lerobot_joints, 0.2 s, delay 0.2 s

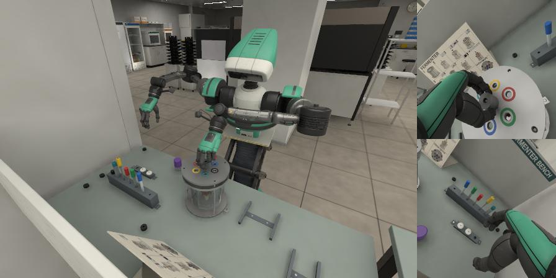R joints 80 129 -61 132 103 -54 8, 341 -442 263, 1 -1 -100, 100 0 1, 66, tips 15 6 124, 24 87 125, 6 87 125, -10 40 66, -22 39 59. L joints 111 21 -94 111 63 -85 89, 473 -50 221, 2 0 -100, -100 6 -2, 25, tips 15 -27 124, 24 -66 125, 6 -67 125, -10 -43 56, -22 -42 51. Torso joints 214. Base. Camera 1022 244 703, -77 -39 -51, -45 89 -1
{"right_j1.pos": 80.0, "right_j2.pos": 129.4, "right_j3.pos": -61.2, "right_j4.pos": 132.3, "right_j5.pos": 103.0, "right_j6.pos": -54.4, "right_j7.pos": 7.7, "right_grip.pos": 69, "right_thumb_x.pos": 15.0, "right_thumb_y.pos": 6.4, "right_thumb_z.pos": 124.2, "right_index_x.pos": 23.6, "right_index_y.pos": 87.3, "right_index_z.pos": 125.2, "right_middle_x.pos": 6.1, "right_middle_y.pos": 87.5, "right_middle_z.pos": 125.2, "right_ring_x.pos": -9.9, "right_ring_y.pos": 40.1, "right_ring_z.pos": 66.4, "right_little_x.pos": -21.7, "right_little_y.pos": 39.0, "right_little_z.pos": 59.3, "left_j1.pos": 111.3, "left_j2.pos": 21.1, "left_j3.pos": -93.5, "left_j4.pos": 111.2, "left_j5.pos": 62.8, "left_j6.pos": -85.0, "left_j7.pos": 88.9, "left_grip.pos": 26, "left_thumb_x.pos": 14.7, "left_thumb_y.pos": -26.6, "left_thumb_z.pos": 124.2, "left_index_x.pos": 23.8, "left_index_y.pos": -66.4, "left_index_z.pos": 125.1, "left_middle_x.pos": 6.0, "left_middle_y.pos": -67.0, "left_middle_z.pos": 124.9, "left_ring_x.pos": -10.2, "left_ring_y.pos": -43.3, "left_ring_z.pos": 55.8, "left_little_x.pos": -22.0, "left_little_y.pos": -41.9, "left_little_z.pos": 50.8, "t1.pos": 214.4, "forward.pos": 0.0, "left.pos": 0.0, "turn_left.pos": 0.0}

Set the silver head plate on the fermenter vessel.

{"right_j1.pos": 80.1, "right_j2.pos": 129.6, "right_j3.pos": -61.2, "right_j4.pos": 132.4, "right_j5.pos": 103.1, "right_j6.pos": -54.4, "right_j7.pos": 7.7, "right_grip.pos": 69, "right_thumb_x.pos": 15.2, "right_thumb_y.pos": 6.2, "right_thumb_z.pos": 124.2, "right_index_x.pos": 23.6, "right_index_y.pos": 87.4, "right_index_z.pos": 125.2, "right_middle_x.pos": 6.1, "right_middle_y.pos": 87.1, "right_middle_z.pos": 125.1, "right_ring_x.pos": -9.9, "right_ring_y.pos": 40.6, "right_ring_z.pos": 66.3, "right_little_x.pos": -21.5, "right_little_y.pos": 39.0, "right_little_z.pos": 59.2, "left_j1.pos": 110.1, "left_j2.pos": 21.0, "left_j3.pos": -94.5, "left_j4.pos": 111.5, "left_j5.pos": 61.0, "left_j6.pos": -84.4, "left_j7.pos": 89.8, "left_grip.pos": 11, "left_thumb_x.pos": 17.0, "left_thumb_y.pos": -49.2, "left_thumb_z.pos": 117.1, "left_index_x.pos": 22.1, "left_index_y.pos": -55.2, "left_index_z.pos": 121.8, "left_middle_x.pos": 5.7, "left_middle_y.pos": -56.6, "left_middle_z.pos": 120.9, "left_ring_x.pos": -10.3, "left_ring_y.pos": -43.0, "left_ring_z.pos": 55.7, "left_little_x.pos": -21.6, "left_little_y.pos": -41.9, "left_little_z.pos": 50.8, "t1.pos": 214.6, "forward.pos": 0.0, "left.pos": 0.1, "turn_left.pos": 0.0}
